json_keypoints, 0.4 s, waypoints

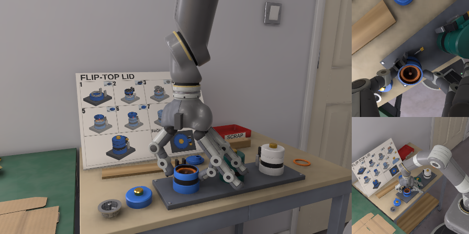R 532 32 50, -1 0 -100, -76 -65 0, 58, tips 0 -42 168, 30 125 157, 0 39 168, -30 119 162. Base. Camera 93 319 303, 84 -50 -22, -51 -86 0
{"arm": {"points": [532.6, 32.2, 169.6, 561.5, 57.4, 49.4, 502.2, 7.0, 49.8], "thumb": [0.0, -42.3, 167.6], "index": [30.3, 124.9, 156.6], "middle": [0.0, 38.8, 167.6], "ring": [-30.3, 118.6, 162.3]}, "base": [0.0, 0.0, 0.000]}

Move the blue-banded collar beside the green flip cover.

{"arm": {"points": [532.5, 32.1, 169.7, 553.7, 50.7, 49.6, 510.0, 13.5, 49.8], "thumb": [0.0, -29.0, 164.7], "index": [30.3, 119.0, 161.6], "middle": [0.0, 18.0, 159.7], "ring": [-30.3, 121.0, 160.1]}, "base": [0.2, 0.0, 0.000]}
